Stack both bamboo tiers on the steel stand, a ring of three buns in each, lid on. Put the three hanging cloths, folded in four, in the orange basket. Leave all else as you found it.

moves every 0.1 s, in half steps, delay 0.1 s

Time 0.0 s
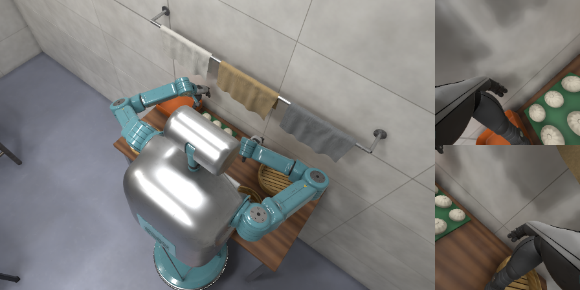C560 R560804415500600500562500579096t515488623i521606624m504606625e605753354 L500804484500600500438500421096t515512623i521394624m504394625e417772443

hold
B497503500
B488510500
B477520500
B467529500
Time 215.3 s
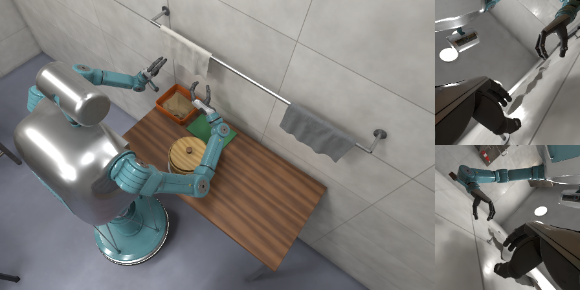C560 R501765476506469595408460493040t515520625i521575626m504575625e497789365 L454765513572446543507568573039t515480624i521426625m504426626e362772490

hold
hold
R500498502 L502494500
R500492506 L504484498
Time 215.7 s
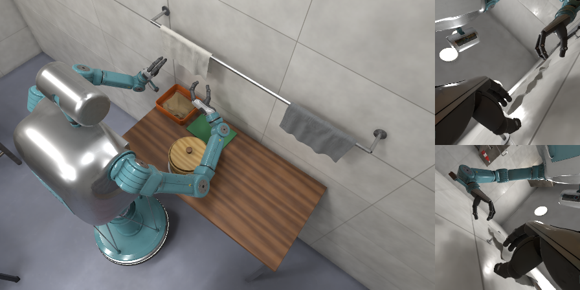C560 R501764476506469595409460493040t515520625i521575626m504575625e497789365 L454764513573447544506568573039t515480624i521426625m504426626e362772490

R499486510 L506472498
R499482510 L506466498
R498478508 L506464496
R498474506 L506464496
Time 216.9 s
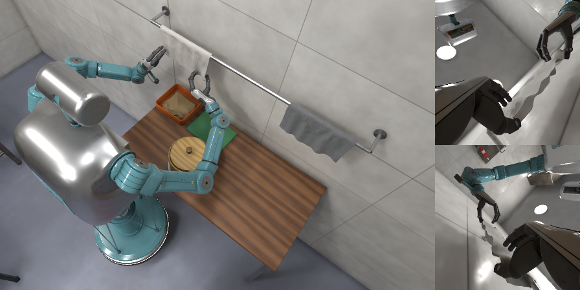C560 R500751478506469595409460493040t515520625i521575626m504575625e501785367 L456747511572447544506568573039t515480624i521426625m504426626e357764494

R500500500
hold
hold
hold
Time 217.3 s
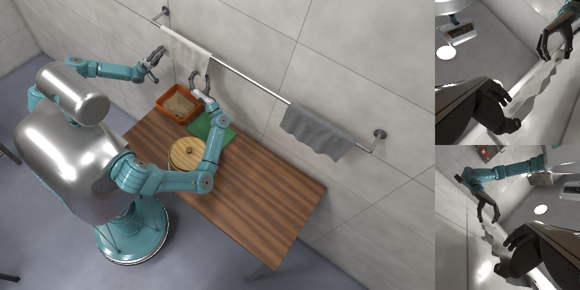C560 R500751478506469595409460493040t515520625i521575626m504575625e501785367 L456747511572447544506568573039t515480624i521426625m504426626e357764494

hold
hold
R502500500t501504499i500498500m501499500 L500502500t500499500i500501500m500501500
R504502498t501509498i500495499m501497499 L500504502t500493499i500505499m501503499
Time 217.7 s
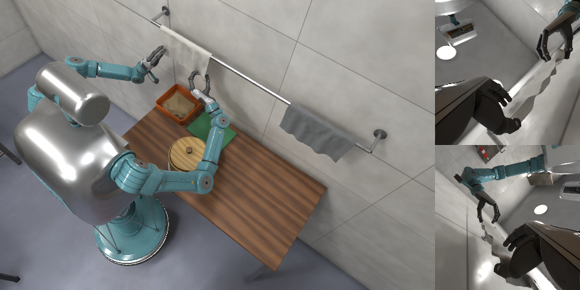C560 R500751478506469595409460493037t515522624i521574625m504574625e501785367 L456747511572447544506568573038t515480624i521426625m504426626e357764494

R504502498t500505500i500495500m500495500 L500504502t500495500i500505500m500506500
R504504498t500503500i500495500m500495500 L500504502i500505500
R504504498t500502500i500496500m500496500 L498506502t500498500i500503500m500505500
R504504498t500503500i500495500m500495500 L498506502t500497500i500505500m500506500
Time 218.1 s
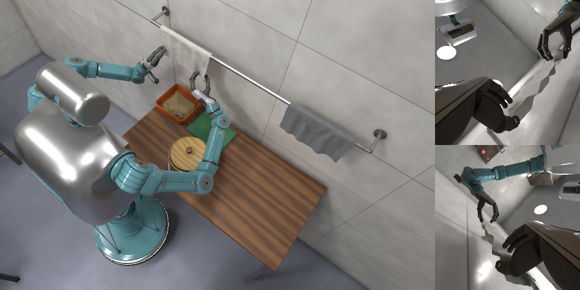C560 R501751478506469595409460493026t515527624i521567625m504569625e501785367 L456748512572447544506568573027t515475624i521432625m504433625e357765494

R504502498t500503500i500495500m500495500 L498504502m500506500
R504502498t500503500i500496500m500495500 L500504502t500495500i500504500m500505500
R504504500t500503500i500495500m500495500 L500504502t500497500i500505500m500505499
R506504500t500503500i500495500m500495500 L498504502t500497500m500506500
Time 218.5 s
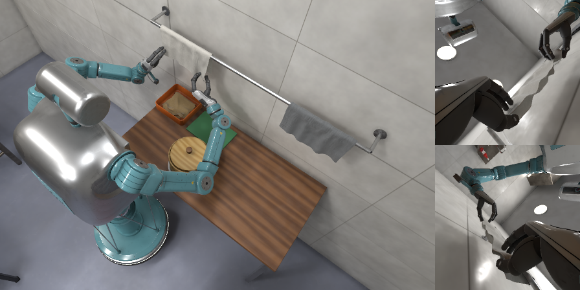C560 R501752478506469595409460493018t515530624i521563625m504563625e501785367 L456749512573447544506568573018t516471624i521437625m504439625e358765494

Rt500503500i500495500m500495500 L498504502t500497500i500505500
R504502498t500504500i500495500m500495500 L498506502t500497500i500505500m500505500
Ri500495500m500495500 Lt500496500i500505500m500506500
R504502498t499504500i500495500m500495500 L500504502t499496500i500505500m500506500
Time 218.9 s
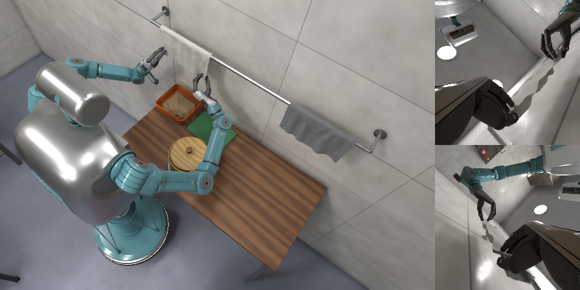C560 R502753477506469595409460493007t516534624i521556626m504556625e501785367 L456750512572447544506568573007t516467624i521444625m504446626e358765493

Rt499504500i500495500m500495500 Lt499496500i500505500m500505500
Rt500504500i500494500m500495500 Lt500496500i500505500m500506500
Rt500504500i500494499m500495500 Lt500496500i500506499
Rt500504500i500494499m500495500 Lt500496500i500506499
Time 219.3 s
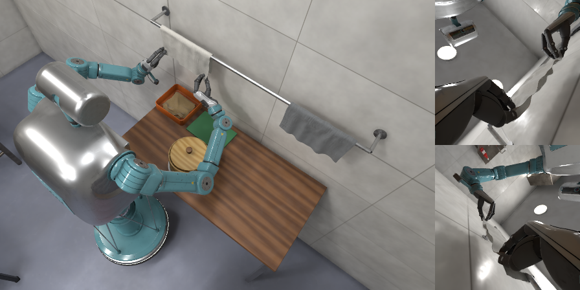C560 R502753477506469595409460493000t515537625i521550626m504551626e501785367 L456750513572447544506568573000t515463624i521449625m504452626e358765493

Rt500505500m500495500 Lt500496500
Rt500506500 Lt500495500i500504499
Rt501507498i499496498m500497498 Lt500493500
Rt502515495i498491497m500494497 Lt500494498i499504498m501502498
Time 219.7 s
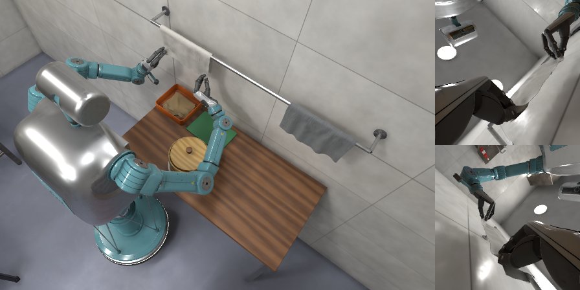C560 R502753477506469595409460493000t514538626i522548625m504548626e501785367 L456750513572447544506568573000t515463626i522450626m504452626e358765493

Rt503522491i498487494m501492495 Lt501486495i498510496m501505497
Rt503524491i498486494m501492496 Lt502479492i498515494m501508496
Rt503523491 Lt503477491i498516493m501508496
hold
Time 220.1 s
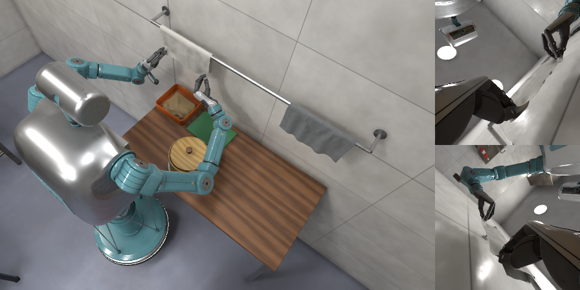C560 R502753477506469595409460493000t515539625i522547625m504548626e501785367 L456750513572447544506568573000t515460625i525453625m505453626e358765493

Lm500507496
hold
hold
hold
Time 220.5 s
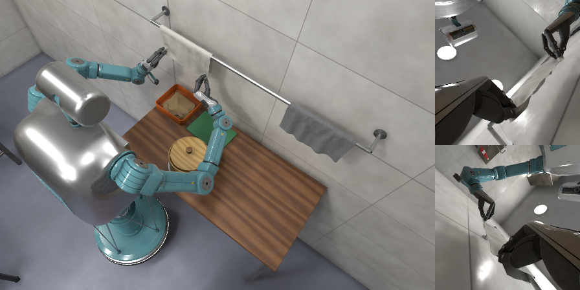C560 R502753477506469595409460493000t515539625i522547625m504547626e501785367 L456750513572447544506568573000t513459624i522452625m504454625e358765493

hold
hold
hold
hold
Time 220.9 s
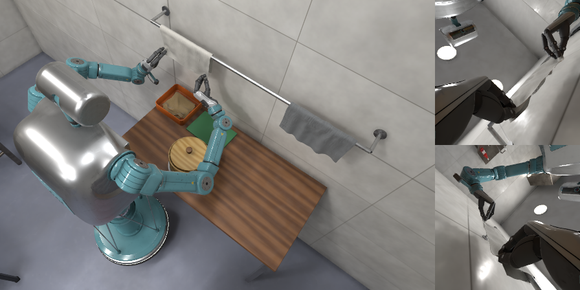C560 R502753477506469595409460493000t515539625i522547625m504547626e501785367 L456750513572447544506568573000t513459624i522452625m504454625e358765493

hold
R494496492 L496496492
R487490483502500500500 L487490485
R482482475502500502500 L481482477
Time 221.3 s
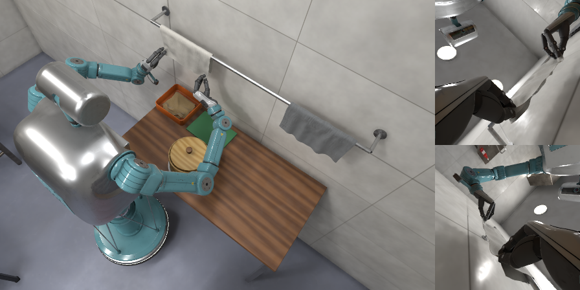C560 R501752476506469595409460493000t515539625i522547625m504547626e501785365 L455749511573447544506568573000t513459624i522452625m504454625e356765494

R478476471502500502500 L476478473
R476474469502500504500 L476476473e466482508
R476472469504500506500 L478474473500502502500
R478472473505500510500 L480470473
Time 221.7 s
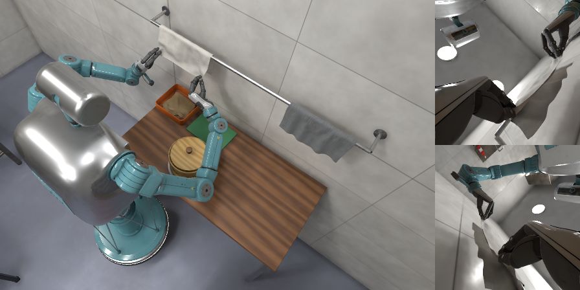C560 R496745468508467594410457492000t515539625i522547625m504547626e501787359 L449743505573448544506569572000t513459624i522452625m504454625e348762495

R480470475505500512500 L480470473498500504500
R480466475505500512500 L480468475498500504500
R480464475505500512500 L481466477498500504500
R481464477505500514500 L481464477
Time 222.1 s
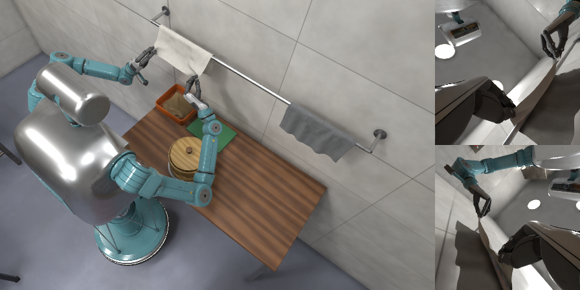C560 R492739464510465593414450491000t515539625i522547625m504547626e499789355 L446738500574450545504570572000t513459624i522452625m504454625e341758495

R483464479505500514500 L483462477498502502500
R483462481505500512500 L485464481498502504500
R485466485505500510500 L487468485
R489472489504500508500 L489474489500500502500
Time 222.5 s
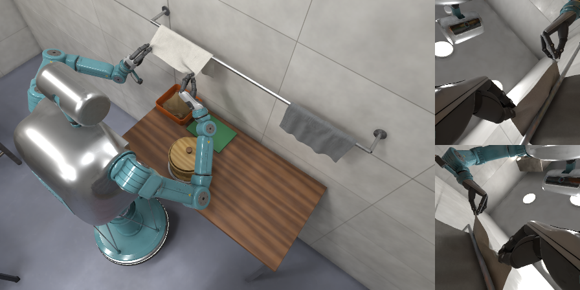C560 R489731459514463592419443490000t515539625i522547625m504547626e498791353 L442729496576453545503571571000t513459624i522452625m504454625e335755495

R494480492504500506500 L493480490
R498490496 L498488496
R500498498 L500496498500500500500
L500500500
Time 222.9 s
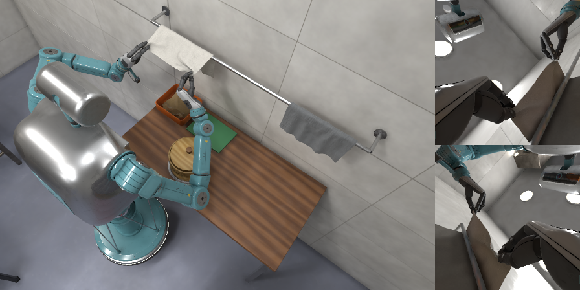C560 R488729459515462591420441489000t515539625i522547625m504547626e497791354 L442727495576453545502571571000t513459624i522452625m504454625e334754495

hold
hold
hold
hold
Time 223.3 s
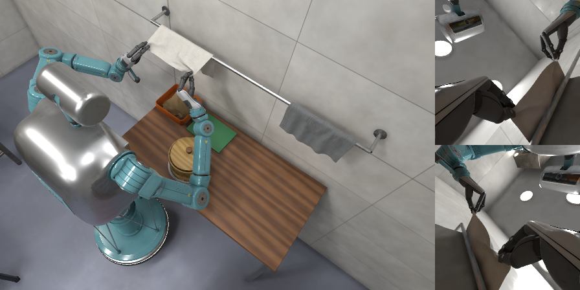C560 R488729459515462591420441489000t515539625i522547625m504547626e497791354 L442727495576453545502571571000t513459624i522452625m504454625e334754495

R498486498500500504500 L498486498498500502500
R496472496502502508500 L496472494
R494456492505502510500 L494458492498500502500
R491446491505502514500 L491448491498500504500
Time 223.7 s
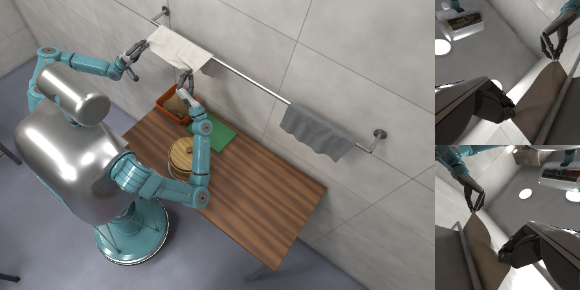C560 R488723458517462591422438488000t515539625i522547625m504547626e497791355 L441722494577455545501572570000t513459624i522452625m504454625e332752495

R491440491505502516500 L491442491498500504500
R491442491507502514500 L491442491498500504500
R491442491507502514500 L491442491498500504500e486470501
R491442491505500514500 L493442490498500504500e488468501
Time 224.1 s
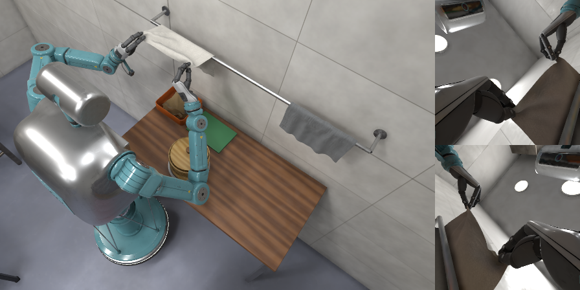C560 R486711456523460589429431487000t515539625i522547625m504547626e497791360 L439710492578458546499573569000t513459624i522452625m504454625e329746495

R491440491505500514500 L493442490498500504500
R492440493505502514500 L494442492498500504500
R494442494503502514500 L494442492496502504500
R494440492503502512500 L494440492496502504500
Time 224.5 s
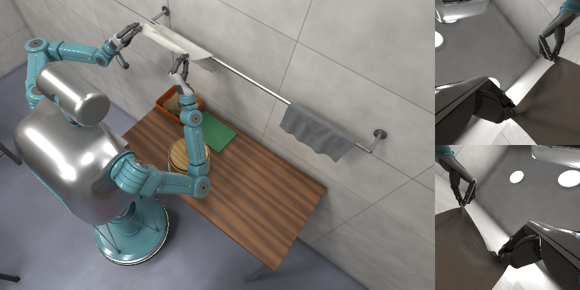C560 R484698454527460588437424485000t515539625i522547625m504547626e498787367 L438698490580461546497574567000t513459624i522452625m504454625e327741495

R494440492501502510500 L494440492494500506500
R494440492501502510500 L494440494494500506500
R496440494499502512500 L494442494496500504500
R494440494499502512500 L496442494496500504500e498464500
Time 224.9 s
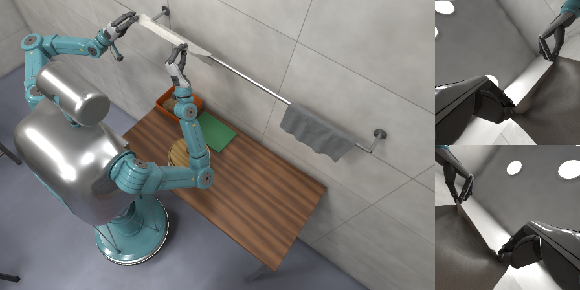C560 R483684453532463587444418486000t515540625i522547625m504547626e502780375 L437684489581467548493576565000t513459624i522452625m504454625e326735495

R494440494499502510500 L496440494494500504500
R496440492499502510500 L496438494494500504500
R496438492498500508500 L496440492494500506500
R496440494496500506500 L494440494494500506500
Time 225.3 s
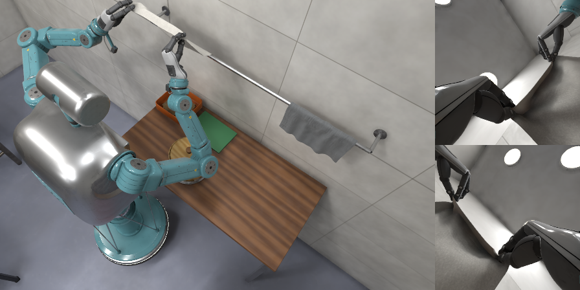C560 R482671451535467588449415488000t515540625i522547625m504547626e506769383 L436671487583472549490578561000t513459624i522452625m504454625e326727495

R496444494494500504500 L494444494494500504500
R496450494494500502500 L496450494494500502500
R498462496496500502500 L498462496496500502500
R500474498498500502500 L500474498496500502500
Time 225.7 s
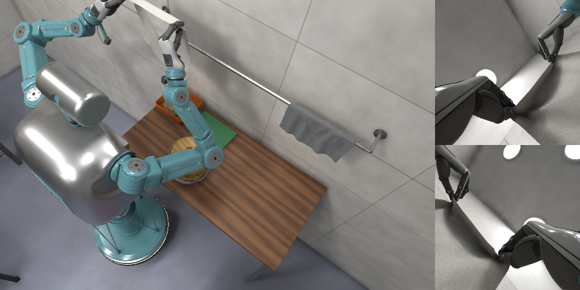C560 R482662450536470589451413491000t515540625i522547625m504547626e510757386 L435662487583475550488580559000t513459624i522452625m504454625e327720494

R500486498498500502500 L500486500
R498494498
hold
hold
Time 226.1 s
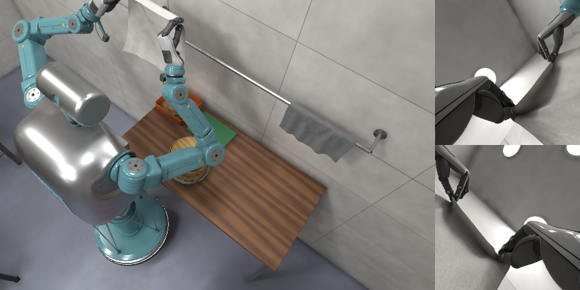C560 R481660450536471589452413492000t515540625i522547625m504547626e511755386 L435660487583476550488581558000t513459624i522452625m504454625e327719494

hold
hold
hold
hold
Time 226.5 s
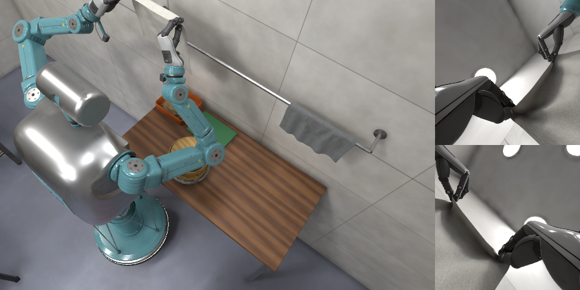C560 R481660450536471589451413492000t515540625i522547625m504547626e511755386 L435660487583476550488581558000t513459624i522452625m504454625e327719494

hold
hold
hold
hold
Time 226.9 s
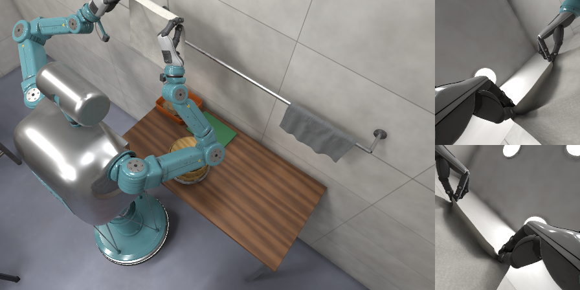C560 R481660450536471589451413492000t515540625i522547625m504547626e510755386 L435660487583476550488581558000t513459624i522452625m504454625e327719494

hold
hold
hold
hold
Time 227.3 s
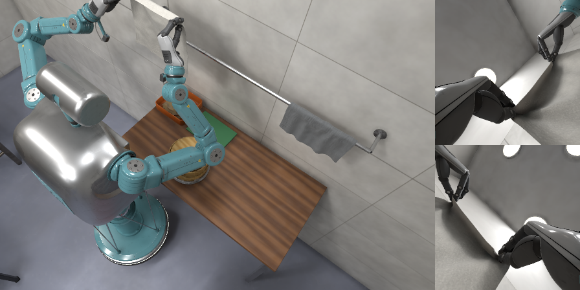C560 R481660450536471589451413492000t515540625i522547625m504547626e510755386 L435660487583476550488581558000t513459624i522452625m504454625e327719494

hold
hold
hold
hold
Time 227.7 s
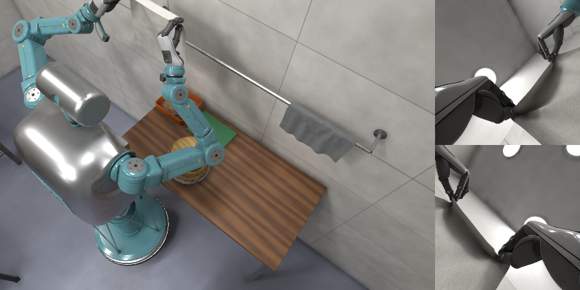C560 R481660450536471589451413492000t515540625i522547625m504547626e510755386 L435660487583476550488581558000t513459624i522452625m504454625e327719494

hold
hold
hold
B500499499
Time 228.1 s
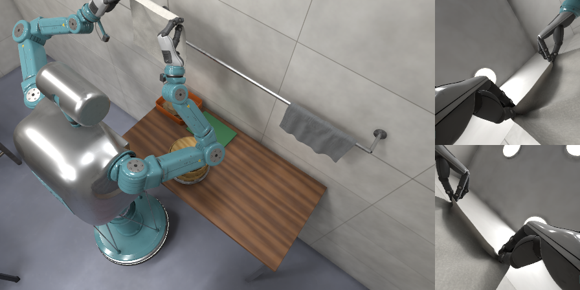C560 R481660450536471589451413492000t515540625i522547625m504547626e511755386 L435660487583476550488581558000t513459624i522452625m504454625e327719494

B502494495
R502500500 B504484486
L506500498 B507473476
B509463468
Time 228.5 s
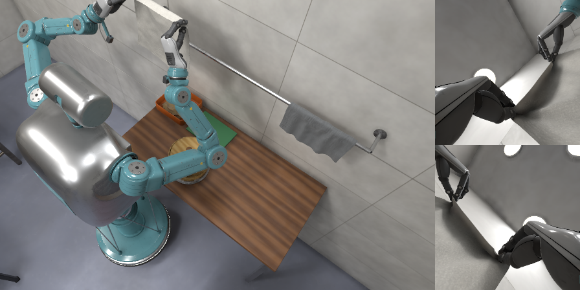C560 R490660444540471587451413494000t515540625i522547625m504547626e517755379 L445660482585476547491581558000t513459624i522452625m504454625e338719494

B511454460
B512447454
B513442449
B514439446
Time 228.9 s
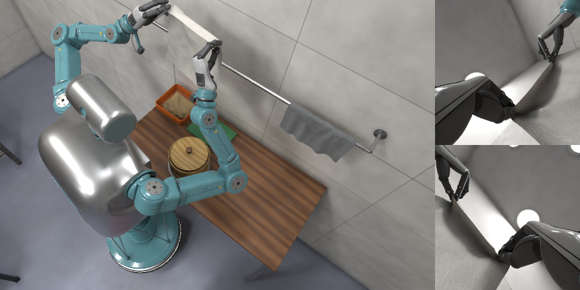C560 R520660419551471581451413501000t515540625i522547625m504547626e537755351 L481660463591476534499581559000t513459624i522452625m504454625e376719490

B514438445
B513439447
B513442450
B512448454
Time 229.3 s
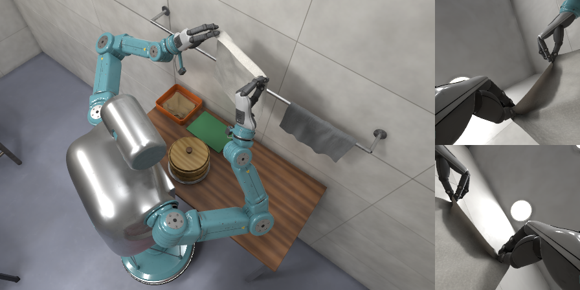C560 R553661380565471570452413509000t515540625i522547625m504547626e555755314 L523660430596476517510581559000t513459624i522452625m504454625e420719478

B510455460
Lt504480492 B508463467
B507473476
B504484485
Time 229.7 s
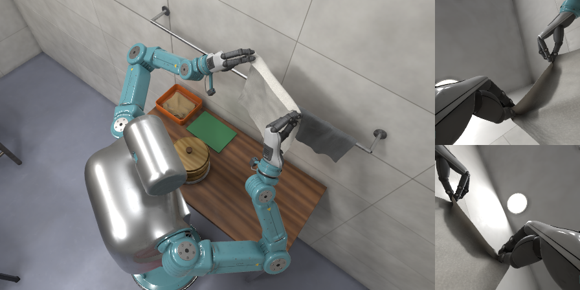C560 R566661359571471564453413513000t515540625i522547625m504547626e564755289 L540660412597476509515580558000t513459624i522452625m504454625e446719467

hold
hold
hold
hold
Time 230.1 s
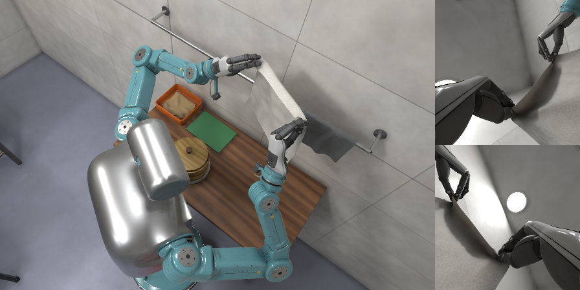C560 R566660358572471564453413514000t515540625i522547625m504547626e564755287 L541660411597476508515581557000t513459624i522452625m504454625e448719466

hold
hold
hold
hold
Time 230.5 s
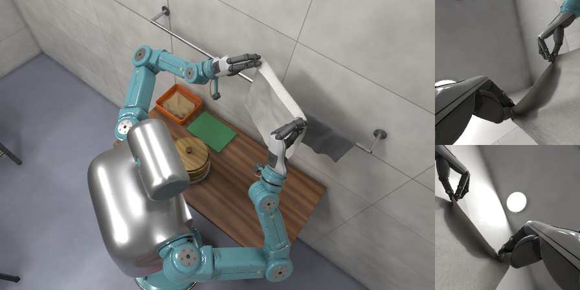C560 R566660358572471563453413514000t515540625i522547625m504547626e564755287 L541660411597476508515581557000t513459624i522452625m504454625e448719466

hold
hold
hold
hold
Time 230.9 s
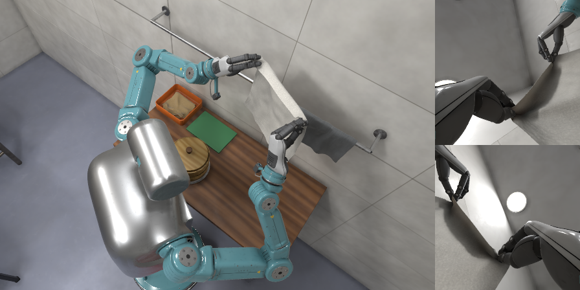C560 R567660357572471563453413514000t515540625i522547625m504547626e564755287 L541660411597476508515581557000t513459624i522452625m504454625e448719466

hold
hold
hold
hold
